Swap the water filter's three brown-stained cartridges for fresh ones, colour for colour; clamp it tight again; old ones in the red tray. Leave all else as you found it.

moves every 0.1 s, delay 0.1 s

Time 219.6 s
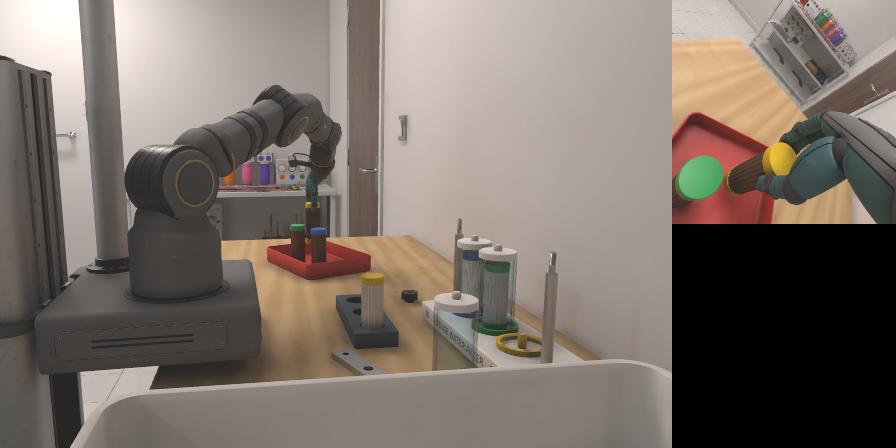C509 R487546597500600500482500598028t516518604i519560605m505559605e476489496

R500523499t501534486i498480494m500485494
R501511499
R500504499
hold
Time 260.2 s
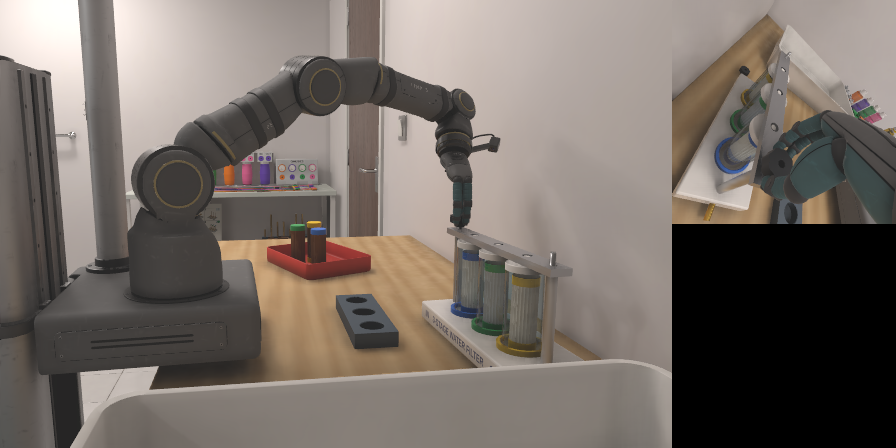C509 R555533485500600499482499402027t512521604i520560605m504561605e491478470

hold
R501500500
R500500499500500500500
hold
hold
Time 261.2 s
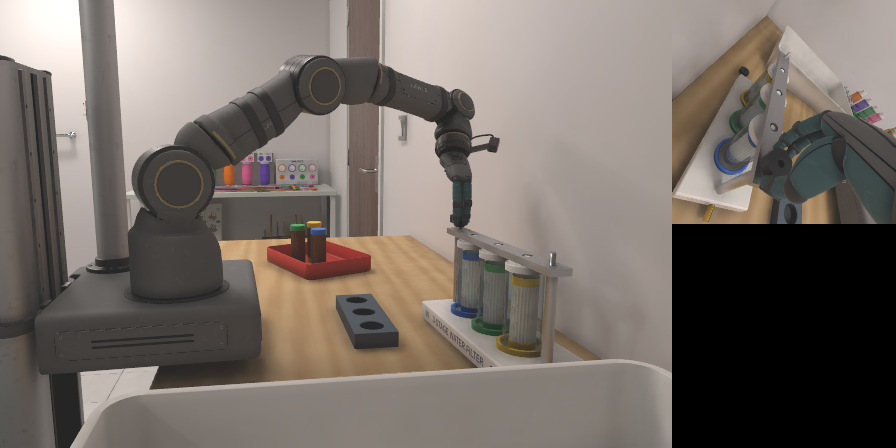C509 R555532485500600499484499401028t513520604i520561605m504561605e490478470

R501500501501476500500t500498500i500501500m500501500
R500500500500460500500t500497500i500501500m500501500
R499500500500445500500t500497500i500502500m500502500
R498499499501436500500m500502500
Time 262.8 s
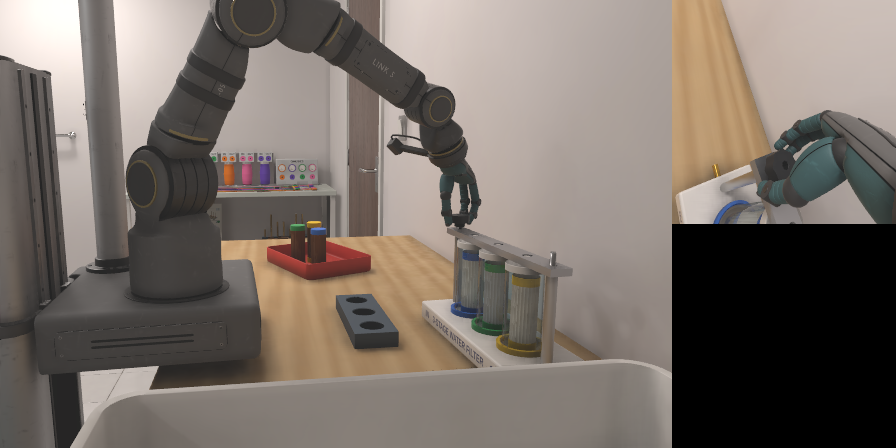C509 R553533485499600498568502574037t513515604i520565606m505564605e472457433

R503497498502431500500
R502500498501431500500
R502501499500431500500
R501502500500434500500
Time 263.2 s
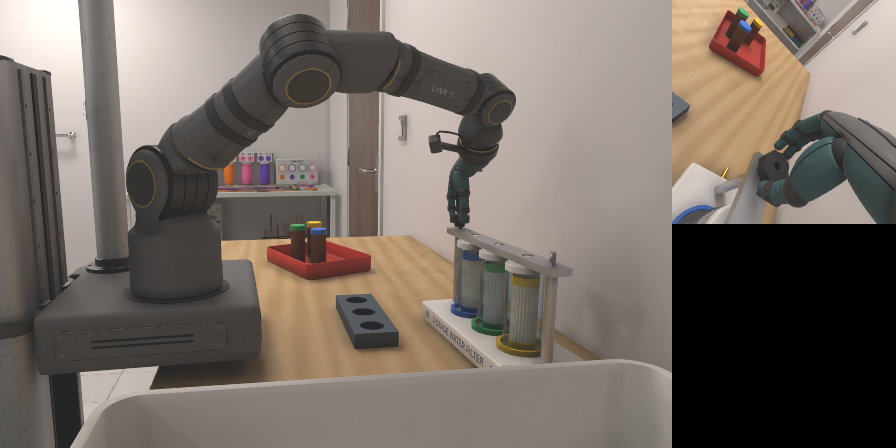C509 R554532485500600500491500600037t513515604i520565606m505564605e489475421

R500502500500453501500
R499502500499475501500
hold
hold
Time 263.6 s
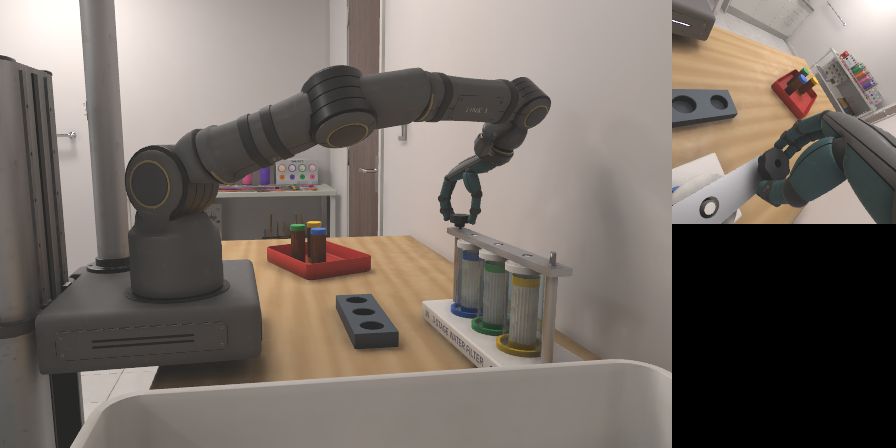C509 R555532485500600501443499582037t513515604i520565606m505564605e501488433

hold
R500499500500501500500t500502500i500497500m500499501
R501499500500502500500t500505500i500494500m500493501
R500499500500504500500i500494500m500495500
R500500500500506500500t500504500i500494500m500494500
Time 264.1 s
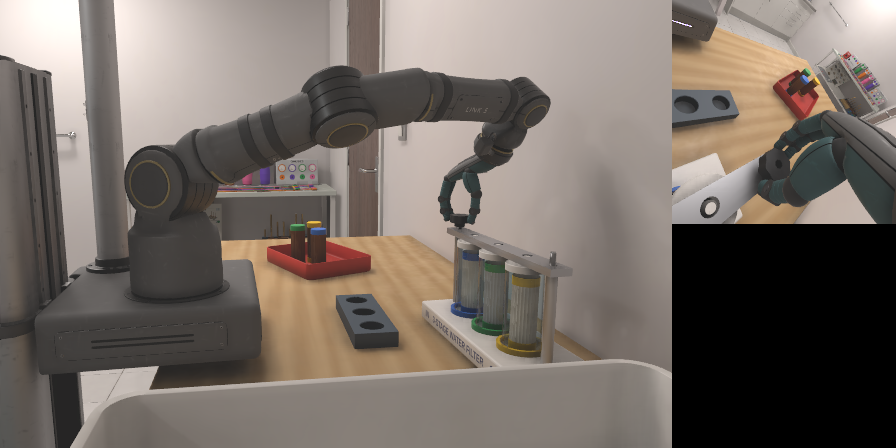C509 R555532485500600500443500582033t513517604i520562606m505562606e501488433

R500500500500512500500t500502499i499498499m500498499
R500500499500521500500t501508499i499496499m500496499
R500500499500538500500t502514497i499494498m500494498e477476468
R500499500500553500500t502515497i499493499m500494498
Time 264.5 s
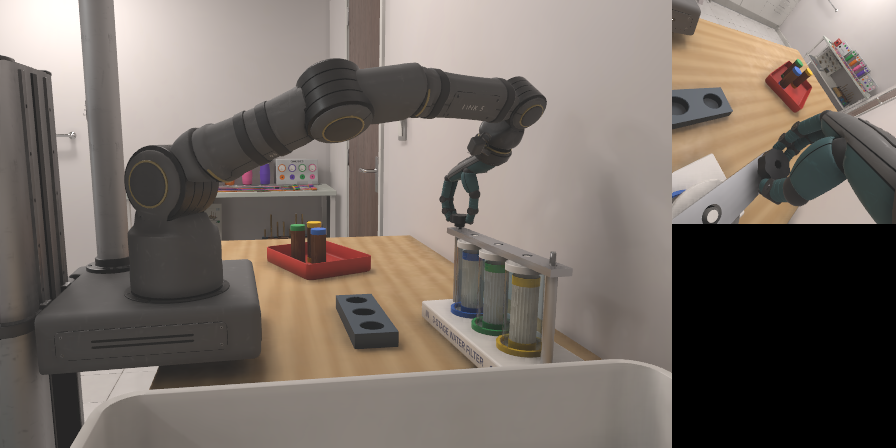C509 R555532485500600500454500589029t512518604i520559605m505558605e499486430

R499499500500564500500t502516496i499492498m500493497
R499500500500567500500
R499500501500568500500m500493498
R499501501500567500500
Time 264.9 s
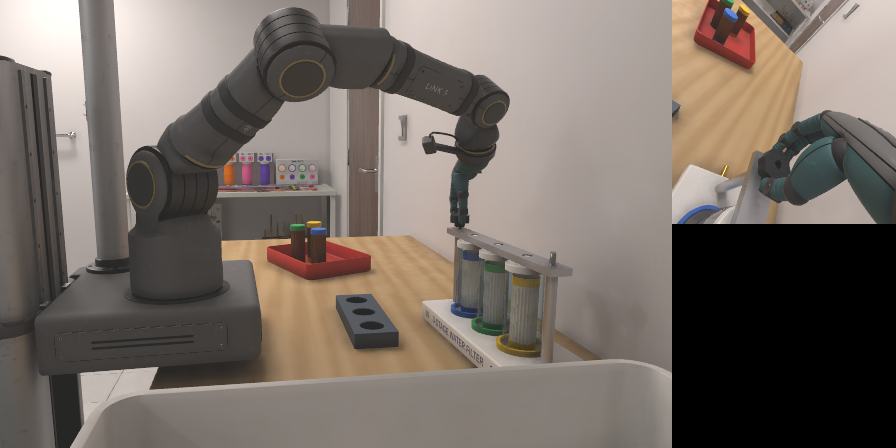C509 R555532485499600499522501597027t512518604i520558605m505558605e485471421

R499501501500564499500
R499501501500560499500
R499500501500549499500
R500499502500536499500
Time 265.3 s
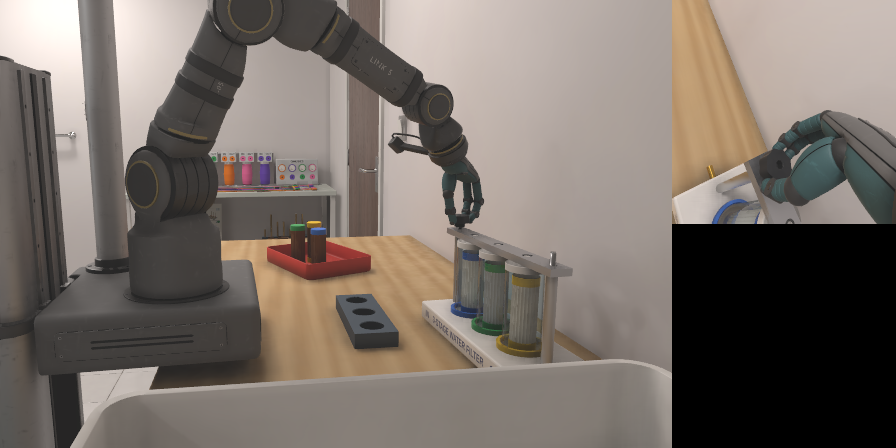C509 R554533485499600499585501553027t511519604i520558605m505558605e469455438

R500499502500525499500t505515497
R500500502500519500500
R500500502500517500500
R500500502499516500500
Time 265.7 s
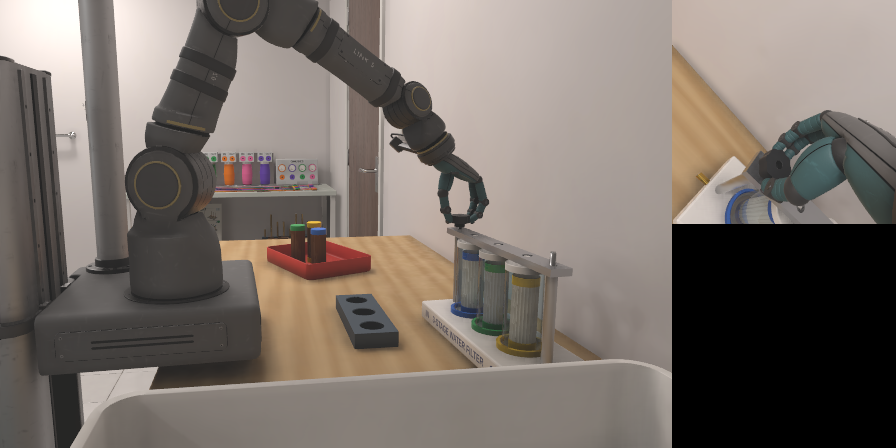C509 R554532485500600500598500518027t511519604i520559605m505558605e464452448

R500500502499517500500
R500500502499517500500
R500500503499528500500t505515496
R501500503499544500500
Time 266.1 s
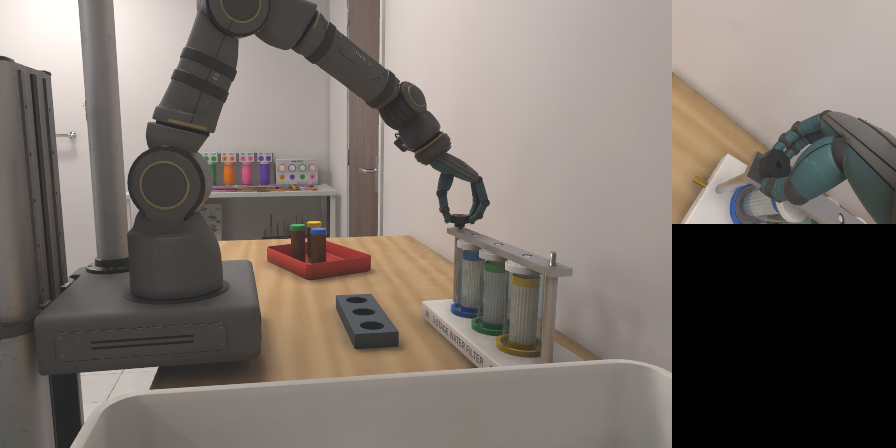C509 R554532485500600500600500498027t512519604i520559605m505558605e464452451

R501500503499558500500
R501500503499566500500
R502500503499568500500e539529530
R502500503499568500500
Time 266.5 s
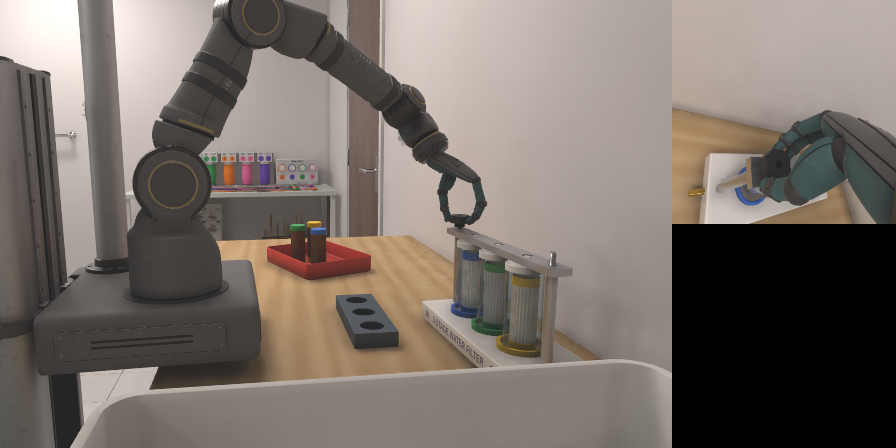C509 R554532485499600501581501441027t512519604i520559605m505558605e471456458

R502500503499568500500
R502500502499568500500
R501500502499554500500t507515496
R501500502499532501500
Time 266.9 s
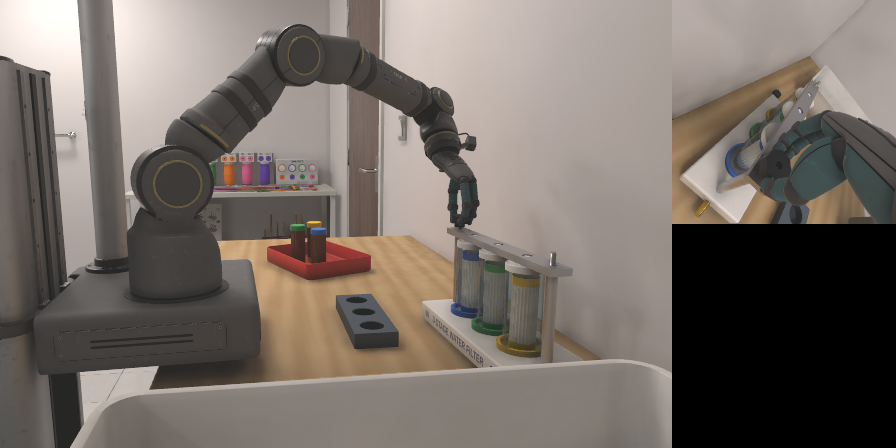C509 R554532485500600501511501401027t511519604i520559605m505559605e485470468

R501500502499512501500
hold
hold
R501500499500500500500
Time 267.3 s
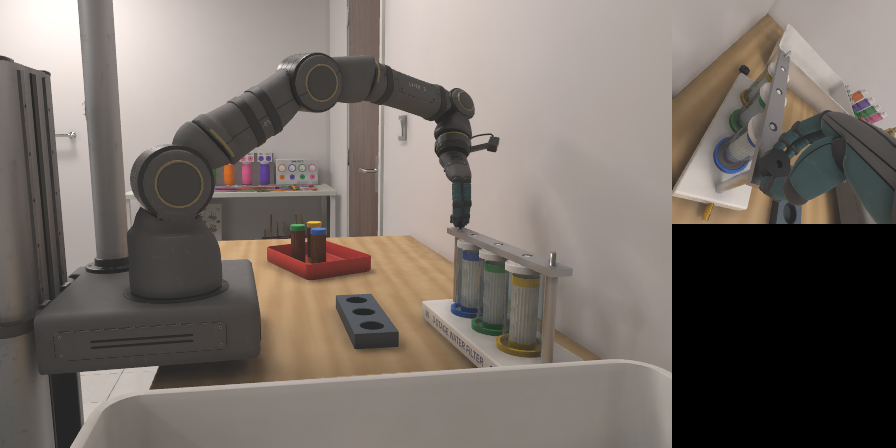C509 R554532485500600500482500402027t513520604i520559605m505559606e490477471

hold
hold
hold
hold
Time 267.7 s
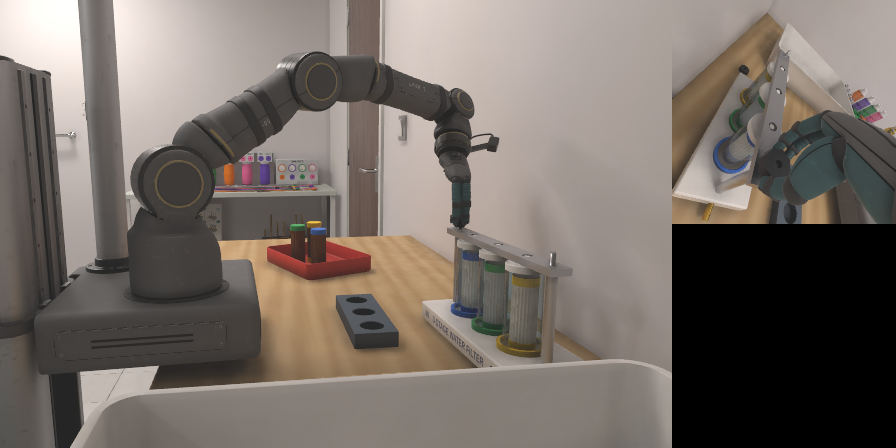C509 R554533485500600500482500402027t514519604i520559605m505558605e489476471

R502500501500497500500t502508499i499495500m500496499
R503500502500494500500t500501500i500499500m500499500
R503500502500486500500t500499500i500501500m500501500
R502500502500476501500t501499500i500502500m500502500
R501500502500459501500t501498500i500502500m500502500
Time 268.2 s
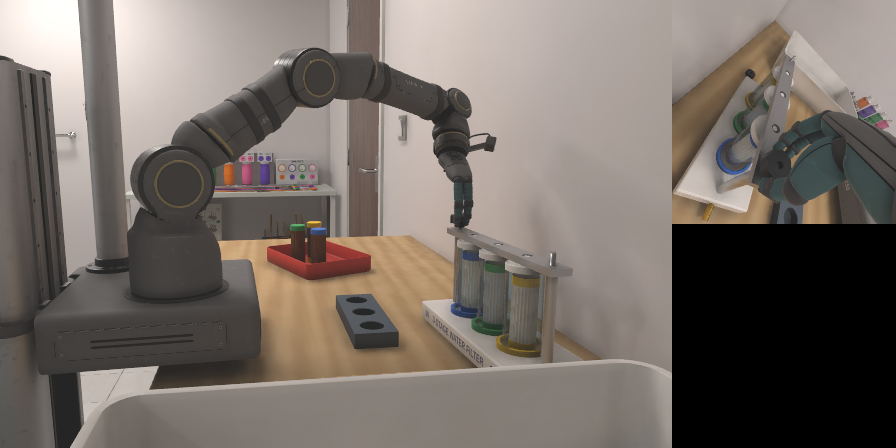C509 R555533485501600500491500400030t513518604i520561606m505560606e489475470

R500499502500445500500t500497500i500503500m500502500
R499499501500435500500
R498499500500432500500m500501499
R499500500500432500500t500499500
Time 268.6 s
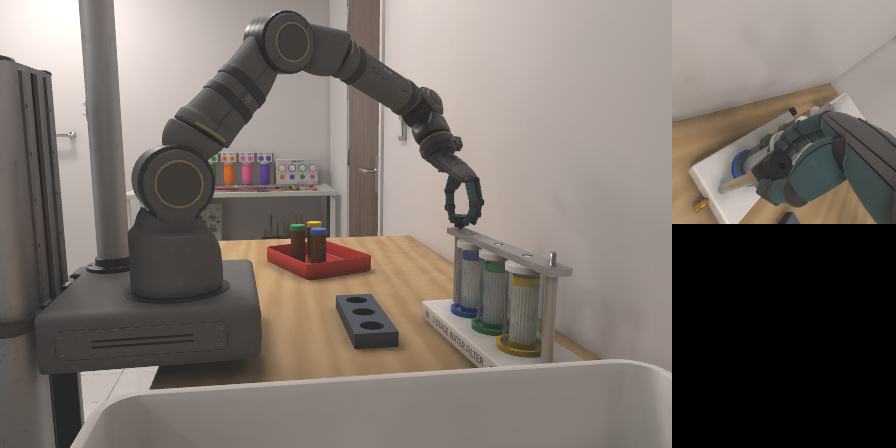C509 R555532485500600500554500416036t513515604i520563606m505563606e479463465

R499500500500433500500m500501500
R499500500500436500500
R499501499500439500500
R499501500501443500500t499500500
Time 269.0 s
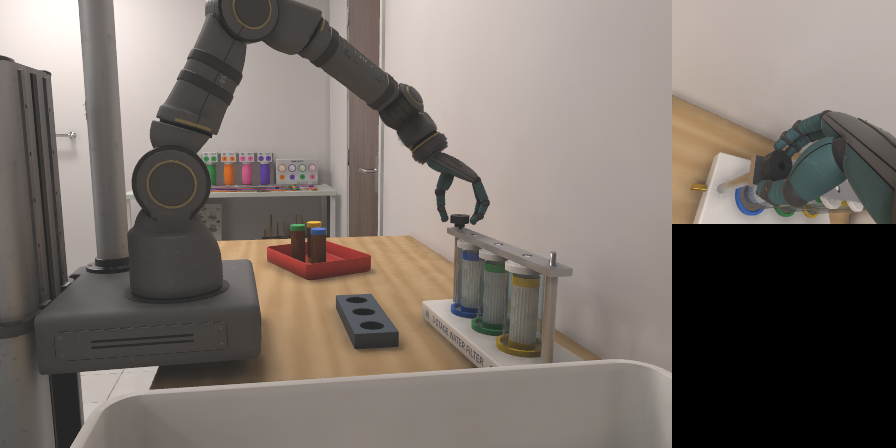C509 R554533486499600499598501480037t513515604i520564606m505564606e467453455

R501500499501447500500
R502500499501450500500e513505462
R502500499501446500500
R502498500502440501500
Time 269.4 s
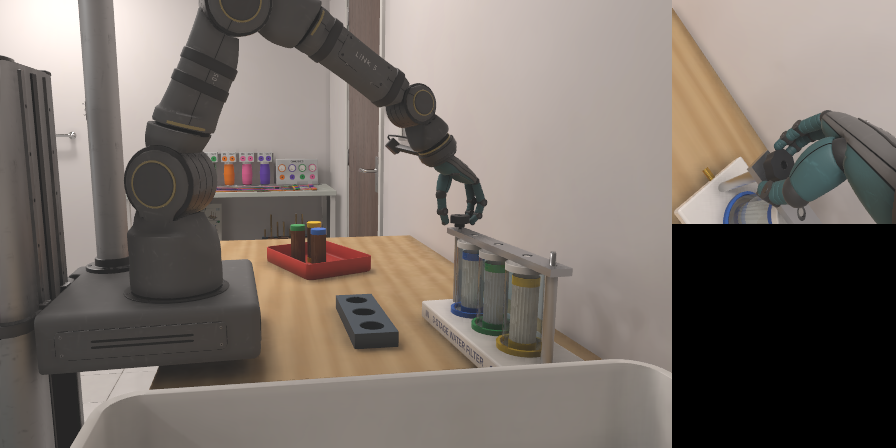C509 R554533485499600498590502543037t513515604i520564606m505564606e466452445

R502496500503434501500
R503495500503432501500
R503497499503432500500
R502499499502432501500
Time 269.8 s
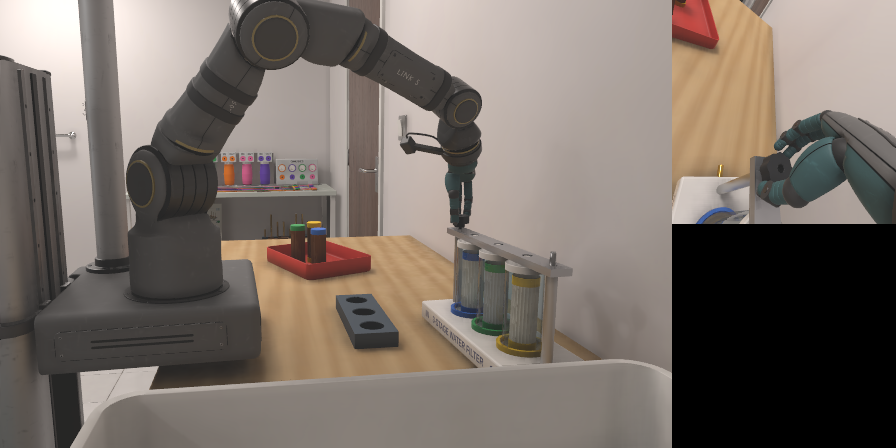C509 R554532485500600498534502594037t513514604i520564606m505564606e479464426

R501500499501432501500
R501501500500433501500
R500502500500450502500
R499502500500472502500
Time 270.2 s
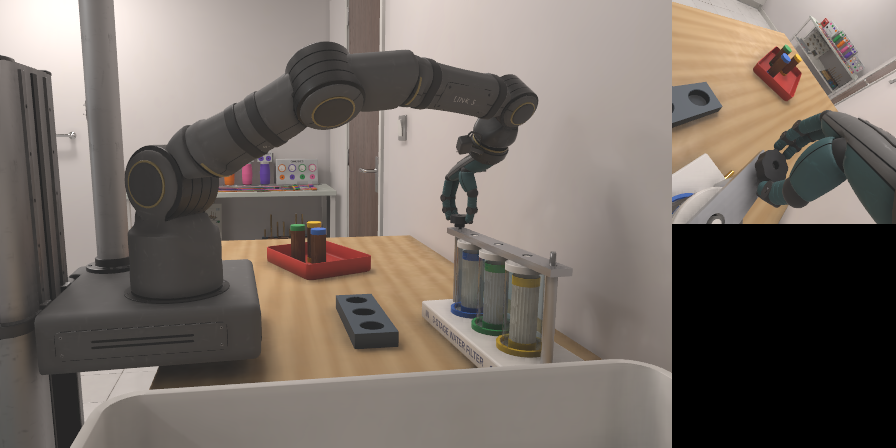C509 R555532485501600500455501589037t513514604i520564606m505564606e496482428

hold
hold
hold
R500500499500501500500t500501501i500497500m500497500
R500500499500502500500t500505501i500494500m500494500
